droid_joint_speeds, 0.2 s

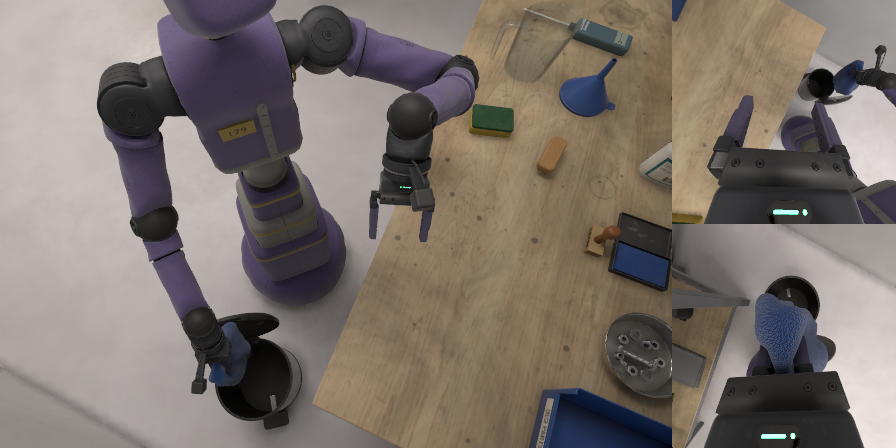R joints 25 21 -26 49 -163 38 26, 421 -251 727, 47 -10 -88, -22 -98 0, 16. L joints 60 61 -33 130 -109 86 32, 377 159 1129, 61 -28 -74, -42 -91 0, 68. Torso joints 418. Camera 548 -5 1723, -34 12 -93, 36 93 -1

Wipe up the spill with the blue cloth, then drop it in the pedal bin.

[-0.03, 0.00, 0.01, 0.06, -0.03, 0.04, 0.03, 0.87, 0.00, 0.00, 0.00, 0.00, 0.00, 0.00, 0.00, 0.01, 0.000]
